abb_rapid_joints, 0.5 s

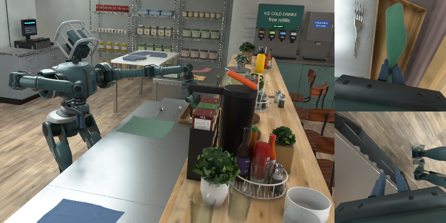R joints 118 51 -114 107 -73 84 -38, 440 -233 111, -1 1 -100, -100 1 1, 26. L joints 96 61 -81 49 79 -91 105, 534 599 136, 18 11 -98, 86 46 21, 10. Torso joints 320. Base. Camera 1853 -1092 749, -64 70 -32, 73 69 4
T_ROB_R: MoveAbsJ [117.8,50.6,-113.6,106.8,-73.5,83.7,-38.1], vmax, fine, tool0;
T_ROB_R: g_MoveTo 25.8;
T_ROB_L: MoveAbsJ [95.9,61.4,-80.9,49.3,78.7,-91.0,104.7], vmax, fine, tool0;
T_ROB_L: g_MoveTo 9.8;
Set_torso [320.4];
Set_base [0.0,0.0,0.0];

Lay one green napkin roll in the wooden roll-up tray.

T_ROB_L: MoveAbsJ [88.0,64.9,-80.1,55.3,79.3,-81.9,108.5], vmax, fine, tool0;
T_ROB_L: g_MoveTo 8.1;
Set_base [0.0,-0.1,0.0];
